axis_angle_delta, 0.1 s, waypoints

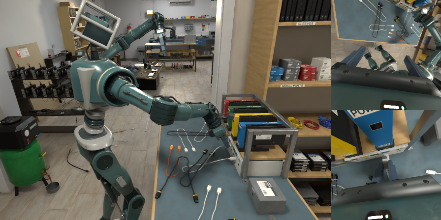R 446 -527 950, 42 -29 -86, -57 -82 0, 15. L 453 10 1329, -9 -43 -90, -59 -71 40, 110. Base. Camera -287 -1109 1514, 51 77 -39, 83 -56 -3

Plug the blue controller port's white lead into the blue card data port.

right position: 0.2 -0.1 -0.1; rotation: -0.42 -0.43 0.80 0.3; gripper: 0.0
left position: 0.0 0.0 0.0; rotation: 0.37 0.90 0.22 0.1
base: 0.0 0.0 0.0
